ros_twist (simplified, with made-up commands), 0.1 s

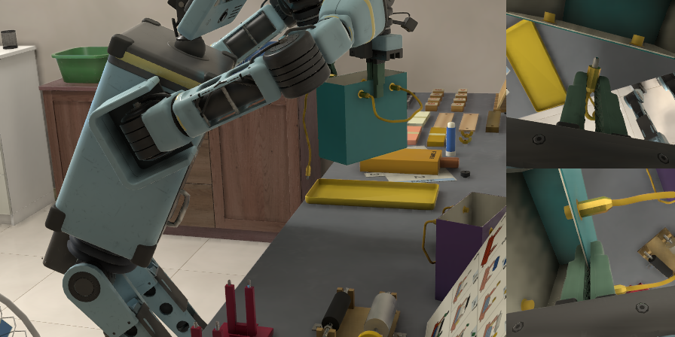R 514 -95 376, 1 0 -100, 64 -77 0, 3. L 416 -2 402, 28 5 -96, -74 -62 -25, 10. Base. Camera 388 -1720 714, -8 95 -29, 100 7 -5

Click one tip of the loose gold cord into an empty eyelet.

right_twist: {linear: {x: 0.000, y: 0.000, z: 0.000}, angular: {x: 0.00, y: 0.00, z: 0.00}}
right_gripper: {position: 0.000}
left_twist: {linear: {x: 0.000, y: 0.000, z: 0.000}, angular: {x: 0.00, y: 0.00, z: 0.00}}
left_gripper: {position: 0.000}
cmd_vel: {linear: {x: 0.000, y: 0.000}, angular: {z: 0.00}}
